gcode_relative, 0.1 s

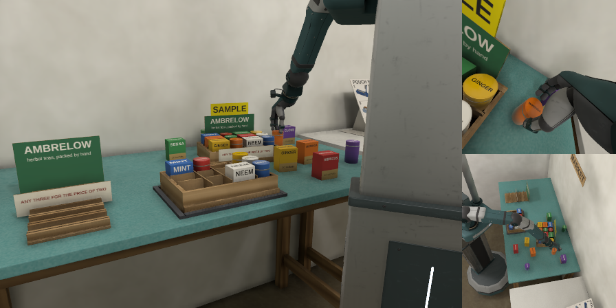R 590 437 85, -3 4 -100, 82 57 0, 56, tips 15 12 124, 21 82 125, 4 82 125. Base. Camera -714 126 322, 90 35 -25, 36 -93 0

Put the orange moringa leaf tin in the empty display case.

G91 G1 X0.1 Y0.1 Z-3.2 A-0.1 B0.1 C0.0 S55.9
